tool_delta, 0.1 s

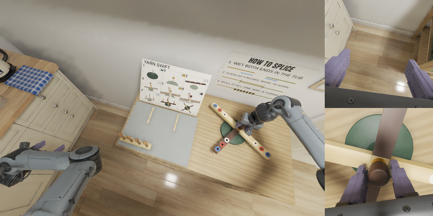R 466 779 245, 0 100 0, -90 0 44, 40. L -593 761 132, 3 74 67, 97 13 -18, 94. Camera 888, 0 90 43, 100 0 0

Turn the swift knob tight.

R500500500500500448500
